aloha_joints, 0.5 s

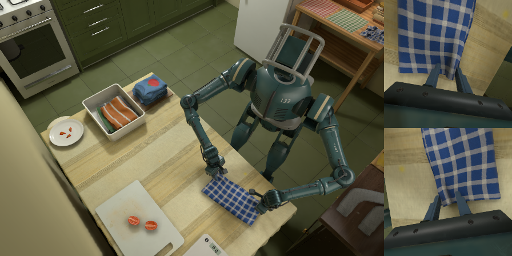R joints 70 29 -85 90 84 -73 -29, 466 -53 797, -6 28 -96, 100 -3 -7, 36. L joints 78 44 -95 88 94 -73 -53, 479 202 793, -10 -19 -98, -99 9 8, 36. Torso joints 346. Base. Camera 1090 219 2180, -47 -34 -82, -59 80 1
[1.364, 0.775, -1.664, 1.534, 1.640, -1.271, -0.924, 0.33, 1.222, 0.506, -1.480, 1.564, 1.463, -1.275, -0.511, 0.33, 0.346, 0.000, 0.000, 0.000]

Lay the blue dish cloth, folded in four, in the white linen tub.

[1.435, 0.806, -1.624, 1.593, 1.679, -1.361, -0.891, 0.33, 1.304, 0.530, -1.456, 1.626, 1.526, -1.341, -0.469, 0.33, 0.347, 0.000, 0.000, 0.000]
